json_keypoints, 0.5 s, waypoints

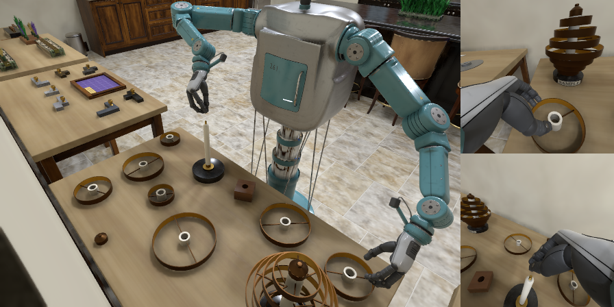R 435 -101 1070, -4 46 -89, 100 9 1, 0, tips 14 42 124, 21 52 126, 4 53 125. L 417 575 842, 28 -50 -82, -87 -50 0, 46, tips 15 -16 125, 21 -77 125, 4 -78 125. Base. Camera 975 598 1542, -55 -57 -61, -73 69 1
{"right": {"points": [439.6, -156.7, 1176.6, 425.4, -102.3, 1070.1, 445.3, -100.5, 1070.2], "thumb": [14.4, 42.4, 124.4], "index": [20.8, 52.0, 126.1], "middle": [4.1, 53.2, 124.8]}, "left": {"points": [383.6, 634.6, 940.6, 388.8, 558.7, 842.2, 445.9, 591.6, 841.9], "thumb": [14.9, -16.4, 124.6], "index": [21.1, -77.1, 125.3], "middle": [3.8, -77.6, 125.3]}, "base": [0.0, 0.0, 0.000]}

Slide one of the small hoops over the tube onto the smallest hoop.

{"right": {"points": [432.4, -216.0, 1138.5, 405.0, -160.5, 1032.2, 459.5, -159.6, 1032.5], "thumb": [15.6, 21.8, 124.7], "index": [21.5, 73.9, 126.1], "middle": [4.1, 73.8, 125.1]}, "left": {"points": [383.6, 634.7, 940.6, 388.6, 558.7, 842.1, 446.1, 591.8, 841.8], "thumb": [15.1, -16.0, 124.7], "index": [21.1, -77.6, 125.4], "middle": [4.2, -77.5, 125.4]}, "base": [-0.2, 0.0, 0.000]}
